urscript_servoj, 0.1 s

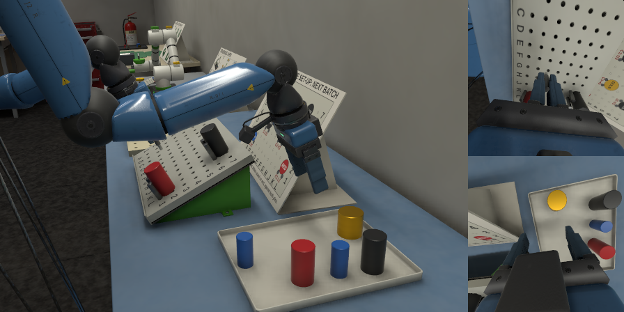R joints 21 12 93 1 -87 -1, 546 -393 126, 30 -10 -95, -34 -94 0, 76. L joints -41 -6 118 -8 -89 -71, 398 -15 152, 38 -14 -91, 86 -31 41, 11. Torso joints 773. Base. Camera -27 -945 474, 54 76 -36, 81 -59 -4
servoj([0.3692, 0.2094, 1.6285, 0.0099, -1.5158, -0.0158]) # right
rq_move(48) # right
servoj([-0.7100, -0.1082, 2.0585, -0.1460, -1.5565, -1.2329]) # left
rq_move(226) # left
set_torso([0.773])
set_base([0.000, 0.000, 0.0000])

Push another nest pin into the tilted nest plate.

servoj([0.4103, 0.3444, 1.4147, 0.0209, -1.4516, -0.0587]) # right
servoj([-0.8007, -0.0595, 1.9878, -0.1791, -1.5301, -1.1516]) # left
rq_move(255) # left
set_base([0.000, 0.000, -0.0001])
